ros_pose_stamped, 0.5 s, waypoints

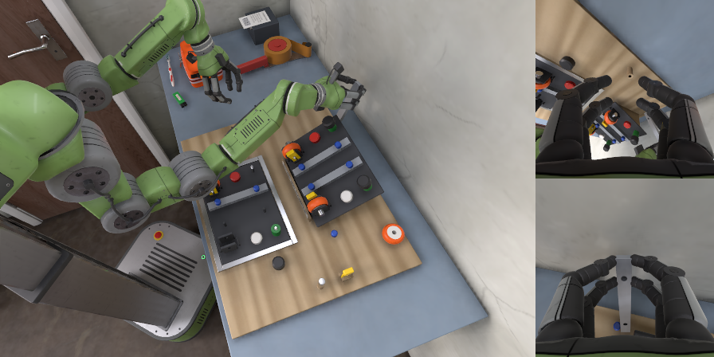R 664 -550 172, 76 -48 -44, -53 -85 1, 15, tips 18 -16 145, 18 14 145, -18 14 145, -18 -17 145. L 526 -203 167, -3 -31 -95, 100 -9 0, 37, tips 18 26 146, 18 -26 147, -18 -26 147, -18 26 147. Base. Camera -25 -656 856, 41 27 -87, 43 -90 -8
right_pose: {position: {x: 0.6642, y: -0.5498, z: 0.1723}, orientation: {x: 0.816, y: -0.232, z: 0.508, w: 0.149}}
right_gripper: {position: 0.0148}
right_thumb: {thumb_x: 0.0176, thumb_y: -0.0164, thumb_z: 0.1453}
right_index: {index_x: 0.0184, index_y: 0.0145, index_z: 0.1449}
right_middle: {middle_x: -0.0184, middle_y: 0.0143, middle_z: 0.1449}
right_ring: {ring_x: -0.0184, ring_y: -0.0168, ring_z: 0.1453}
left_pose: {position: {x: 0.5262, y: -0.2029, z: 0.1667}, orientation: {x: 0.730, y: 0.666, z: -0.116, w: 0.105}}
left_gripper: {position: 0.0366}
left_thumb: {thumb_x: 0.0185, thumb_y: 0.0263, thumb_z: 0.1463}
left_index: {index_x: 0.0184, index_y: -0.0263, index_z: 0.1467}
left_middle: {middle_x: -0.0184, middle_y: -0.0264, middle_z: 0.1466}
left_ring: {ring_x: -0.0184, ring_y: 0.0263, ring_z: 0.1467}
base: {forward: 0.0000, left: 0.0000, turn_left: 0.000}

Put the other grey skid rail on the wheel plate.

right_pose: {position: {x: 0.6976, y: -0.4953, z: 0.1727}, orientation: {x: 0.816, y: -0.232, z: 0.508, w: 0.148}}
right_gripper: {position: 0.0003}
right_thumb: {thumb_x: 0.0184, thumb_y: 0.0140, thumb_z: 0.1277}
right_index: {index_x: 0.0194, index_y: -0.0275, index_z: 0.1159}
right_middle: {middle_x: -0.0179, middle_y: -0.0253, middle_z: 0.1192}
right_ring: {ring_x: -0.0174, ring_y: 0.0222, ring_z: 0.1213}
left_pose: {position: {x: 0.5259, y: -0.2027, z: 0.1670}, orientation: {x: 0.730, y: 0.665, z: -0.116, w: 0.105}}
left_gripper: {position: 0.0365}
left_thumb: {thumb_x: 0.0185, thumb_y: 0.0270, thumb_z: 0.1464}
left_index: {index_x: 0.0184, index_y: -0.0268, index_z: 0.1469}
left_middle: {middle_x: -0.0184, middle_y: -0.0271, middle_z: 0.1467}
left_ring: {ring_x: -0.0184, ring_y: 0.0268, ring_z: 0.1467}
